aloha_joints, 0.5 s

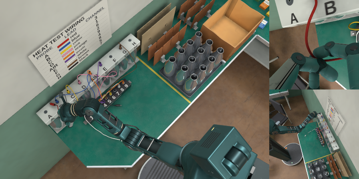R joints -2 44 88 31 -71 154, 700 106 249, 38 24 -89, -74 -51 -45, 13, tips 0 29 106, 6 4 132, -6 4 133. Torso joints 627. Base. Camera 204 224 1505, 21 -33 -92, -84 -54 1
[-0.028, 0.761, 1.528, 0.545, -1.240, 2.689, 0.09, 0.000, 0.029, 0.106, 0.006, 0.004, 0.132, -0.006, 0.004, 0.133, 0.627, 0.000, 0.000, 0.000]

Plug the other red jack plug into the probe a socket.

[-0.016, 0.901, 1.390, 0.668, -1.362, 2.591, 0.00, 0.000, 0.029, 0.104, -0.003, -0.002, 0.124, 0.003, -0.002, 0.124, 0.627, 0.000, 0.000, 0.000]
